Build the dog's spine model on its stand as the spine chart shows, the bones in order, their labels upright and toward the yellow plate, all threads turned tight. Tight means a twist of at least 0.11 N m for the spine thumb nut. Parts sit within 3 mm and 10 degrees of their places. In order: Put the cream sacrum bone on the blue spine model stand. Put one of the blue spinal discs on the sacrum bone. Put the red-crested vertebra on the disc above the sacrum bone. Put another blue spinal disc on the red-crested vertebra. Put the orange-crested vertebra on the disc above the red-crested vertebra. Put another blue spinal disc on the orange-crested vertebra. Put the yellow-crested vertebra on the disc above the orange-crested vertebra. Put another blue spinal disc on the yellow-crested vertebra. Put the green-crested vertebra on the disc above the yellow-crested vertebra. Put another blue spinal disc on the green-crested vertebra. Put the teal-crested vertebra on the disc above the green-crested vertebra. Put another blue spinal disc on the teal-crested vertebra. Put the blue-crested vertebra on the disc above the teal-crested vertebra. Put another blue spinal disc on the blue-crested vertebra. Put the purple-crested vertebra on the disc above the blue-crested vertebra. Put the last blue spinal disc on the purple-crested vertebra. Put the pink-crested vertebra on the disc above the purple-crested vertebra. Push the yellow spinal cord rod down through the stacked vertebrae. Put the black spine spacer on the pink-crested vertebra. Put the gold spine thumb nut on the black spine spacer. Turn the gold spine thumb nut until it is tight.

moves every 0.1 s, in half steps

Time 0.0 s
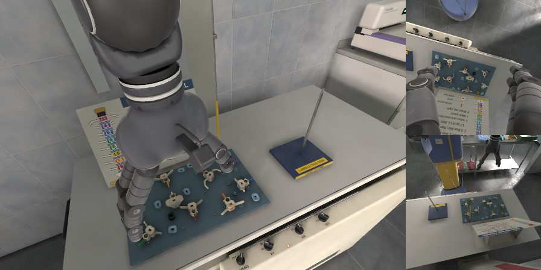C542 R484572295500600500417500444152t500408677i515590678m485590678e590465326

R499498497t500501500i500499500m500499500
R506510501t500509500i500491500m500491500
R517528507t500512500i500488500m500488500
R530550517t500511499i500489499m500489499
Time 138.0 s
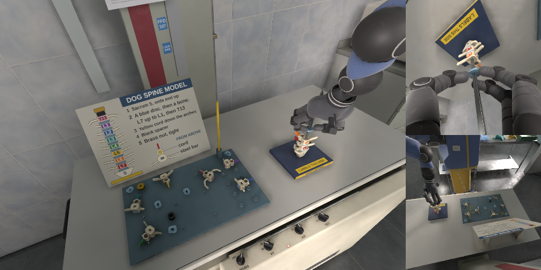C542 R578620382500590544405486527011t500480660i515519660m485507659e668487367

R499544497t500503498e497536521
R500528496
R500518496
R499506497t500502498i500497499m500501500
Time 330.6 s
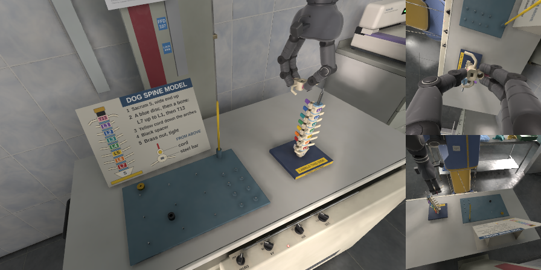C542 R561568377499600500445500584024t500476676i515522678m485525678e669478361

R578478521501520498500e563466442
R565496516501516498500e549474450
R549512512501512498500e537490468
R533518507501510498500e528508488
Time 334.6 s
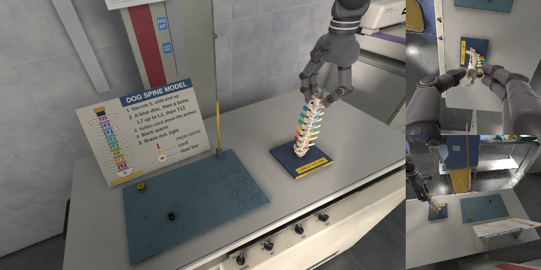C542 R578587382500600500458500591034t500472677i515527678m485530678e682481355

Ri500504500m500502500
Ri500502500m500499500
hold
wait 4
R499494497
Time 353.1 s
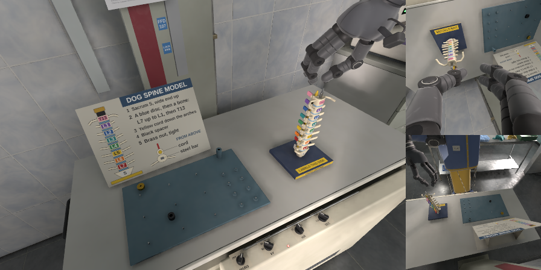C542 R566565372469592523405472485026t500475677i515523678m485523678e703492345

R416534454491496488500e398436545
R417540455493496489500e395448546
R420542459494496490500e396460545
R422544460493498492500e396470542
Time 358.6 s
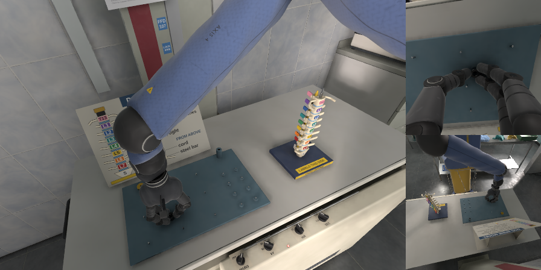C542 R461647323500600500402500479009t500484676i515517678m485516678e544505367

hold
hold
hold
hold
R501494498
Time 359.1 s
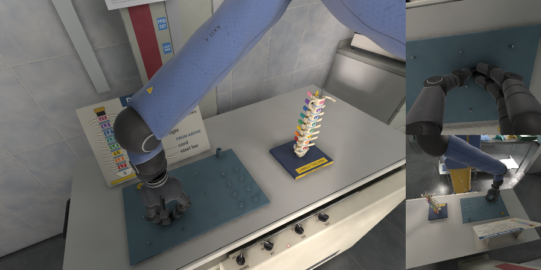C542 R461647323500600500402500479009t500484676i515516678m485515679e544505367

R501486498
R499478497i500497499m500495498
R499470497
R499466497
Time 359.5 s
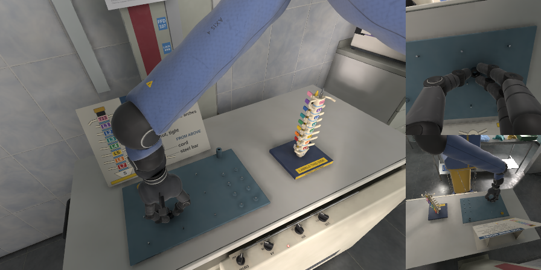C542 R461643324500600500402500479009t500484676i515516678m485515679e545502366

R499466497
R499472497t500505498
R499480497i500496498
hold
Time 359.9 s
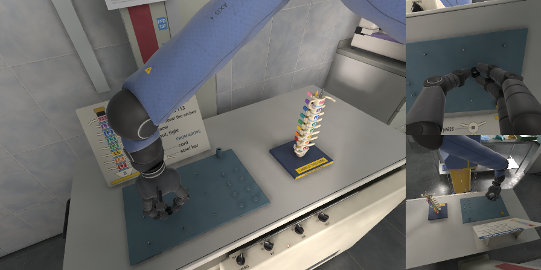C542 R461638324500600500402500479009t500484676i515516678m485515678e547499366

R499496497i500496499m500495498
hold
hold
R504478500e508486498
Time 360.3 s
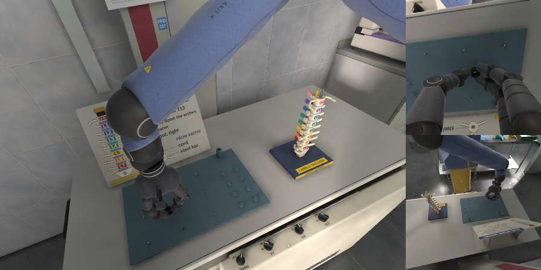C542 R461637324500600500402500479009t500484676i515516678m485515678e547499366

R513458505e522470498
R533444514e544462507
R552442523500498500500e564462513
R567444531t500506498e580462518
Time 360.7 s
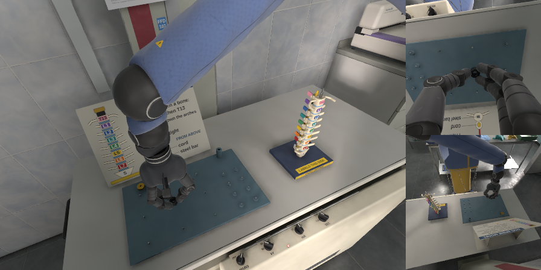C542 R467627327499600500402499478009t500484676i515516678m485515678e556491367

R575442538e589460518
R578442540499498497500e593462519
R578442537e595464515
R576444536e595466511
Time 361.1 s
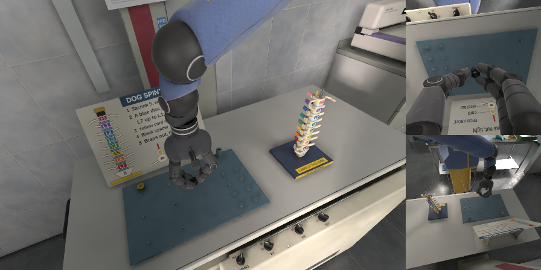C542 R484615335499600500403499477009t500484676i515516678m485515678e577482370

R576444536501498498500e596468506
R575442538e597468503
R575442538499498497500e598470498
R574440535499496497500e597472495
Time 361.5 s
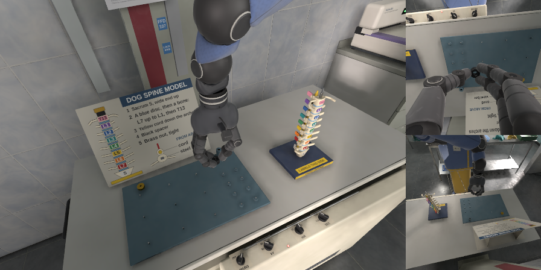C542 R501604344499600500403499476009t500484676i515516678m485515678e598474371

R574440535e599474492
R574440535e596474488
R574440535499498497500e597478484
R576438536499496497500e598480482
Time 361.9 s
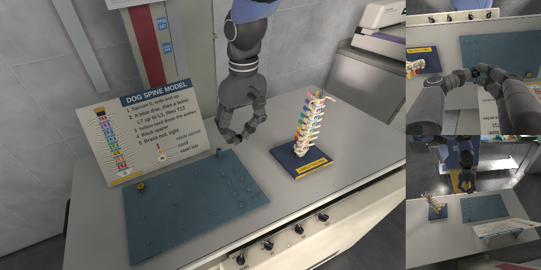C542 R517591352499600500403499474009t500484676i515516678m485515678e620469368

R576440536501496498500e597484479
R578442537501496498500e593486477
R578444537e590492475
R579446538499496497500e589494473
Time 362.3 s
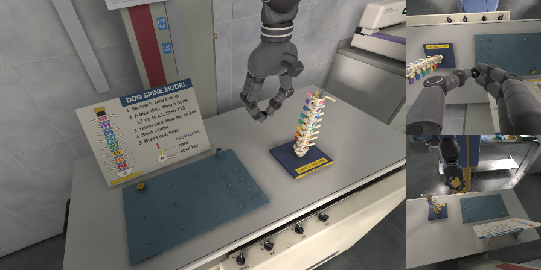C542 R532581359499600500404499471009t500484676i515516678m485515678e641466362

R579452538e585498472
R582456538501496498500e583502471
R584460539502494497500e582508473
R587468541501494498500e581514475
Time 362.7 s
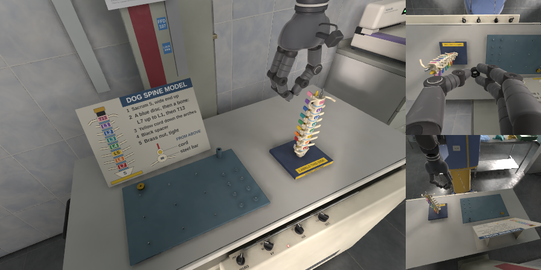C542 R552570369499600500405499468009t500484676i515516678m485515678e660466356

R589476542501494498500e578514473
R588488539501494498500e569496459
R584498534502494497500e560500463
R568506527502496497500e549512479
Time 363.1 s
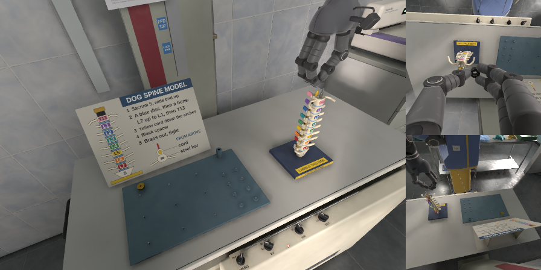C542 R571568377499600500407499463009t500484676i515516678m485515678e676467348

R550512522501496498500e536522493
R532514513
R516510504501498498500
R505504499t500505499i500495498m500494498
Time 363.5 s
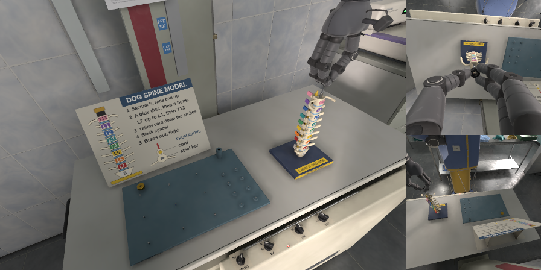C542 R579571381499600500408499461009t500484676i515516678m485515678e682471347

R499500497
R498498496501500498500
hold
hold
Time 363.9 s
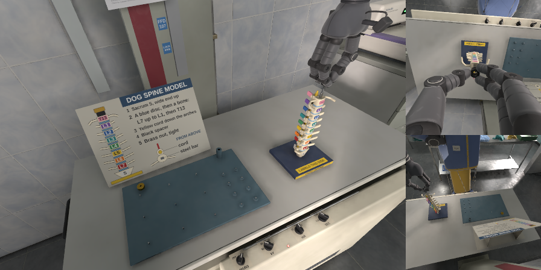C542 R579571381500600500408500461009t500483677i515516678m485515678e682470347

R501504498
R501512498
R499516497
R498514496
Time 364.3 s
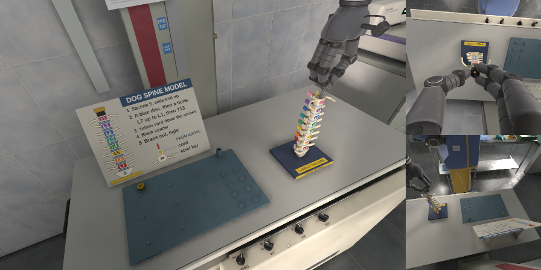C542 R579573381500600500408500461009t500483677i515516678m485515678e682472348

R498512496
R499512497
hold
hold
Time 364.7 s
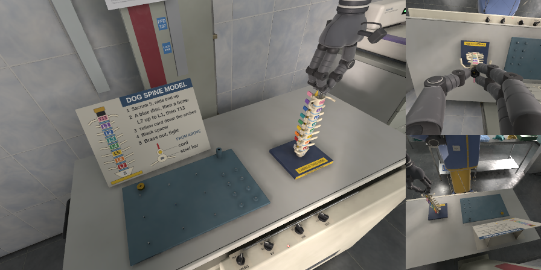C542 R579576381500600500408500461009t500483677i515516678m485515678e682473349

hold
R498506496
R498514496
R499518497i500497499m500496499
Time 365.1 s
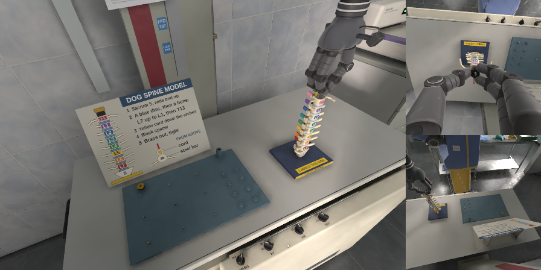C542 R579579381500600500408500461009t500483677i515516678m485515678e682474350

R500516496e504510505
R500512496t500505498e503508502
R498506496t500503498i500498499m500496498e503508502
R499504497e505508503
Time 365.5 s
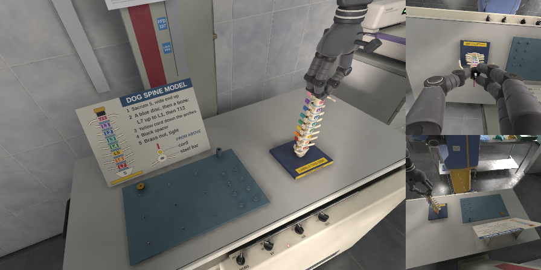C542 R579581381500600500408500461009t500483677i515516678m485515678e682475351

R499500497
Rm500497499
hold
hold
Rt500502499m500498499
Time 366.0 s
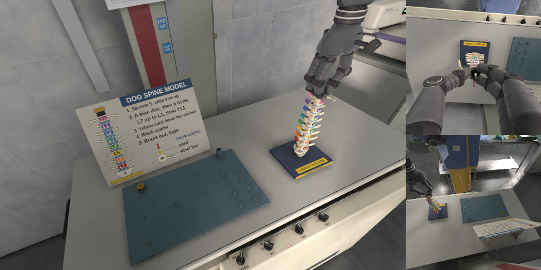C542 R579582381500600500408500461009t500483676i515516677m485515678e682475351

Rt500501500i500499500m500499500
Rt500499500i500501500m500501500
Rt500497500i500503500m500503500
Rt500496500i500504500m500504500
Rt500493500i500507500m500508500
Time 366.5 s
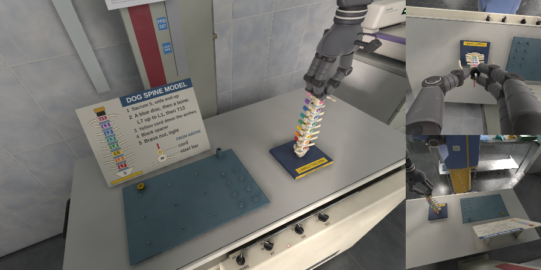C542 R579582381500600500408500461015t500481677i515519678m485517678e682475351

Rt500493500i500507500m500510500
Ri500504500m500507500
Rm500503500
hold
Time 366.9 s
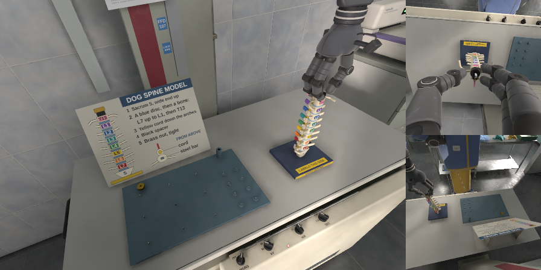C542 R579582381500600500408500461029t500474677i515524678m485525678e682475351

Rm500499500
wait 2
R499496497
R499490497
R498482496
R498468496
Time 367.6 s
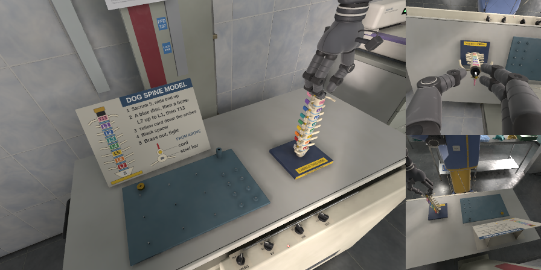C542 R579579381500600500408500461028t500474677i515524678m485525678e682474350

R498446496
R496436495500496500500e502478480
R491448492500484500500e496476484
R478468490500474500500
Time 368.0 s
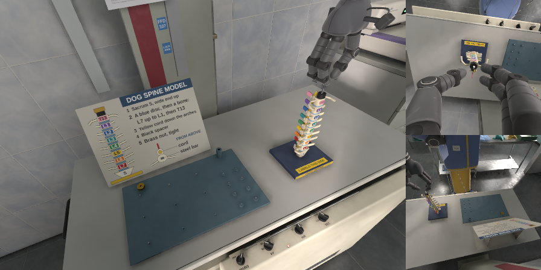C542 R578569380500600500411500454028t500474677i515524678m485525678e682470347

R462484485500468500500
R444502482500464500500
R424520475500462500500e438484524
R412536473500460500500e425486531
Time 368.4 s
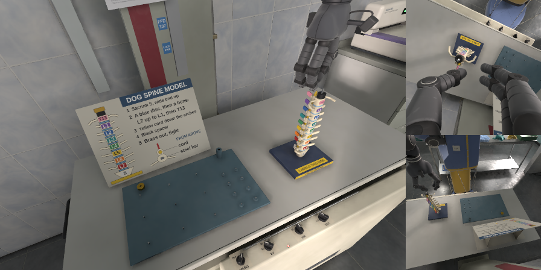C542 R565571377501600500426501432028t500474677i515524678m485525678e671465350

R410544472500460500500e422494536
R414550474500462500500e422504541
R416552478501464503500e423510539
R415556479501464503500e421512538
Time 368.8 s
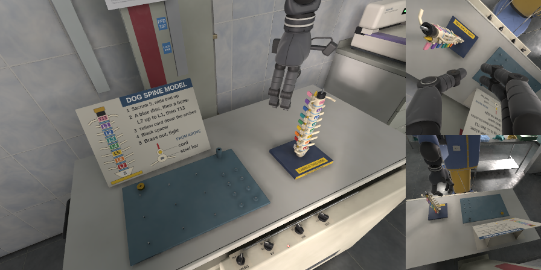C542 R548581373501600500445501416028t500474677i515524678m485525678e652463357

R417558480501464503500e418516539
R414558481499464502500e415520539
R415558484499462502500e413522536
R415560484501462503500e411524530
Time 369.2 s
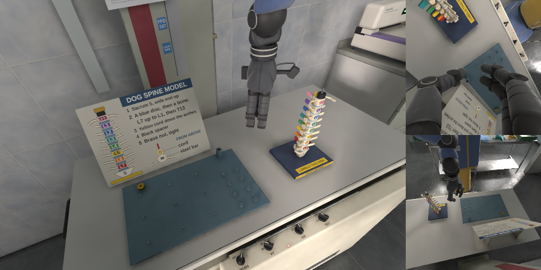C542 R528595369501600500474500404028t500474677i515524678m485525678e631466365

R417558485501462503500e413524527
R417556485501460503500e411526523
R415556484501458503500e407528521
R412558484501458503500e405530517
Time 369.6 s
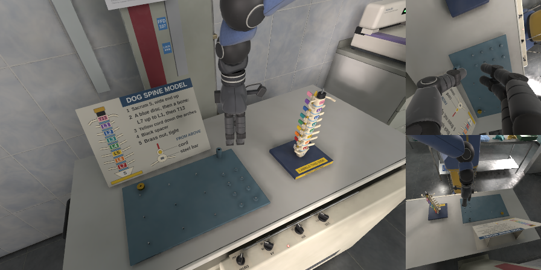C542 R510608366501600500503500400028t500474677i515524678m485525678e610470369

R413554487501456503500e405530513
R413552487501454503500e406532507
R411550486501452503500e404532503
R408550487501450503500e401532496
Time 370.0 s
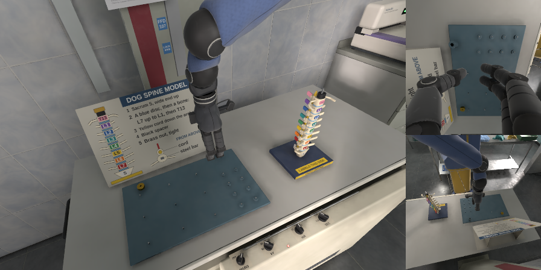C542 R491620364501600500537500407028t500474677i515524678m485525678e588476370

R406546488501448503500e402530490
R407542486501448503500e402530486
R405536485501446503500e402526479
R403532484501442503500e401524471
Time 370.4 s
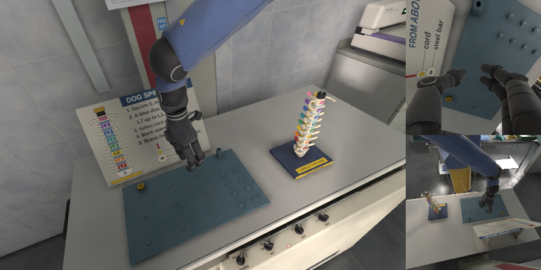C542 R473628361500600500566499425028t500474677i515524678m485525678e566481366

R401528483501440503500
R397520483501438503500
R398514481502436501500e414536469
R398512477502434501500e417540469
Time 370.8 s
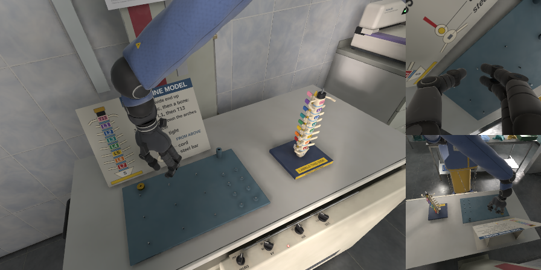C542 R449634357501600500595499468028t500474677i515524678m485525678e546486358

R401508476501434503500e425546474
R408502475501438503500e435556484
R428504477501448503500e449552489
R448508482501458503500e459542491
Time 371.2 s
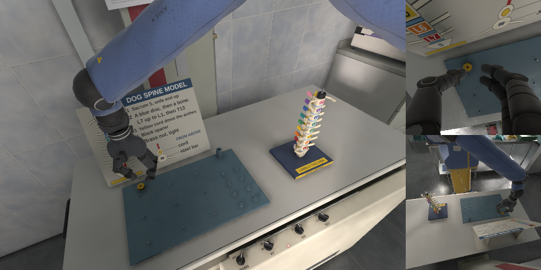C542 R431635353500600500599500511028t500474677i515524678m485525678e532495353

R471512490502472501500e476536498
R488512493500484500500e488530505
R498506496e494520506
hold
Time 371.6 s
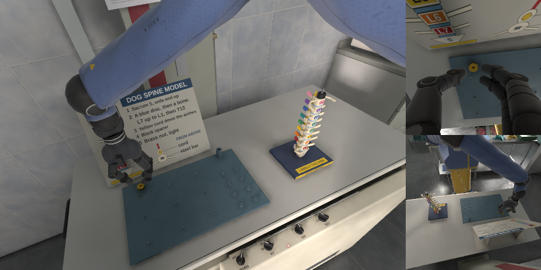C542 R429638352500600499598500521028t500474677i515524678m485525678e528500353

R501498498502500501500
hold
hold
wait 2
R503498499
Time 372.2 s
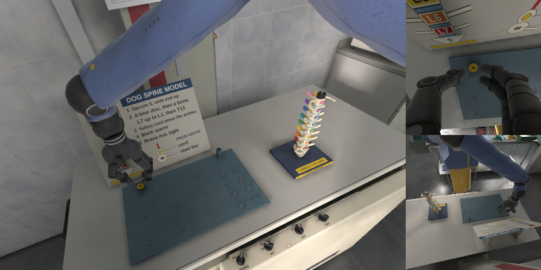C542 R429638352500600500598500521028t500474677i515524678m485525678e528500353

hold
hold
hold
R499510495
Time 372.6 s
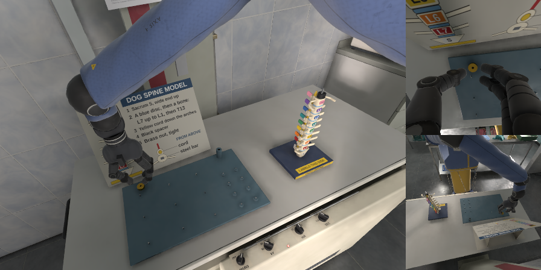C542 R429638352500600500598500521028t500474677i515524678m485525678e529500353

R497524494
R497532494
R499530497e493538512
R499524497e499542518
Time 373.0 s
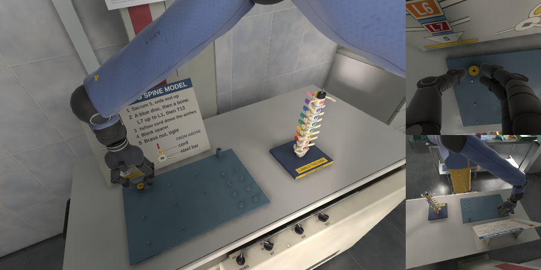C542 R428644351500600500598500521028t500474677i515524678m485525678e527505354

R501522498e500540516
R501516498e498526508
R502508497e497518505
R500502496e496512502
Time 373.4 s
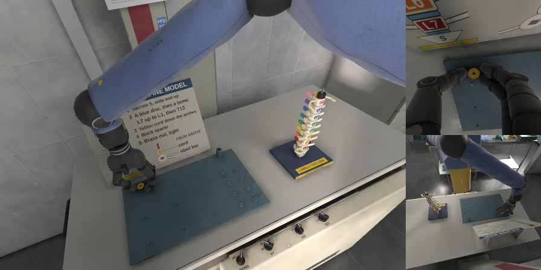C542 R428648351500600500598500521028t500474676i515524678m485525678e527510357

Re496510500
hold
hold
Rt500504500i500497500m500496500
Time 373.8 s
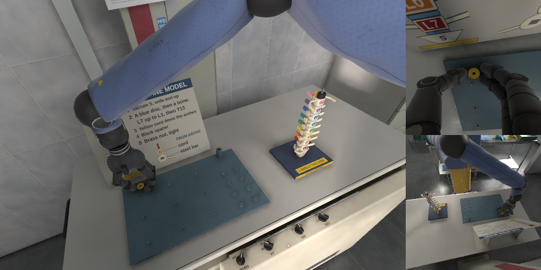C542 R428648351500600500598500521028t500474676i515524678m485525678e527510357

Ri500496500m500495500
Rt500505500
Rt500505500i500496500m500495500
Rt500505500i500496500m500495500
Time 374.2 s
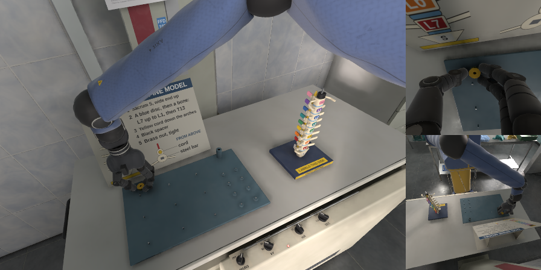C542 R428647351499600500598501521020t500477677i515520678m485519678e527510357

Rt500506500i500496501m500495500
Rt500506499i500496500m500495500
Rt500502499i500499500m500499500
Rt500505498i500498499m500498499
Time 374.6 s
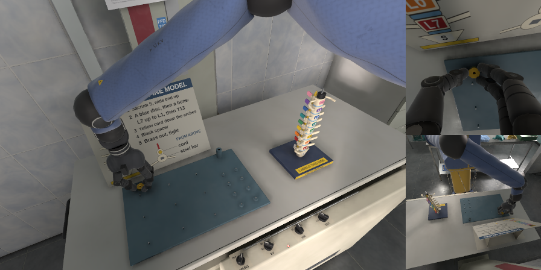C542 R428647351499600500598501521016t500478677i515518678m485516678e528510357

Rt500508497i500496498m500496498
Rt500510497i500494498m500495498
Rt500509497i500495498
Ri500495498
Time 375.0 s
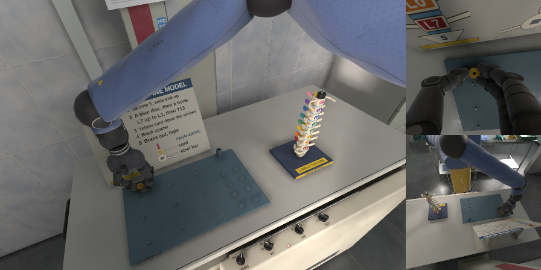C542 R428647351499600500598501521014t500480677i515517678m485515678e528510357

Ri500494498m500495498
hold
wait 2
R503498499
R503492499
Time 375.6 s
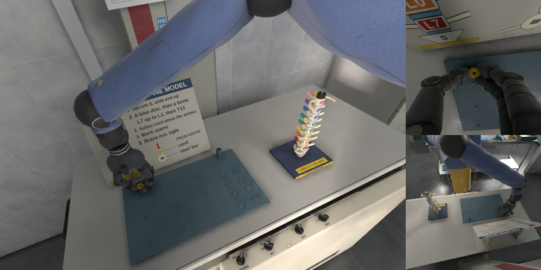C542 R428647351499600500598501521013t500480677i515517678m485515677e528510357

R503482499
R501474498
R499468497
R500464496
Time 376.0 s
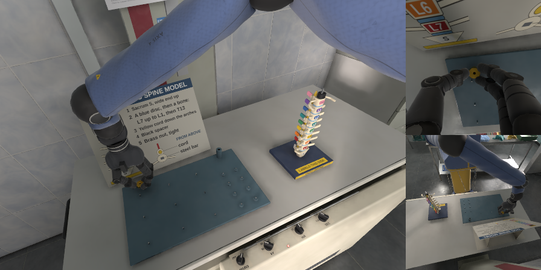C542 R429643351500600500598500521013t500480677i515517678m485515677e528507356

R499466497
R499472497
R499484497
hold
